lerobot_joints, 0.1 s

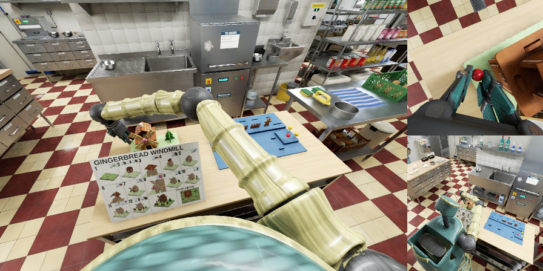R joints 94 -15 71 60 91 80 -70, 780 349 931, 19 -14 -97, -57 -82 1, 21. Torso joints 707. Base. Head -8 45. Camera 131 -11 1558, 70 -10 -71, -14 -99 0
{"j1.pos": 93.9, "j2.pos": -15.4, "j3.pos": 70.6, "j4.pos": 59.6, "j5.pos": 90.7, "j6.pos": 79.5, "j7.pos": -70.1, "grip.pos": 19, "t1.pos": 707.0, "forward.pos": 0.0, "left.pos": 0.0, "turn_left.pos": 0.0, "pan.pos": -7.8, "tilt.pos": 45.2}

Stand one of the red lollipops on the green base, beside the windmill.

{"j1.pos": 93.9, "j2.pos": -15.6, "j3.pos": 70.4, "j4.pos": 59.5, "j5.pos": 90.6, "j6.pos": 79.6, "j7.pos": -70.0, "grip.pos": 10, "t1.pos": 707.0, "forward.pos": 0.0, "left.pos": 0.0, "turn_left.pos": 0.0, "pan.pos": -7.9, "tilt.pos": 45.2}
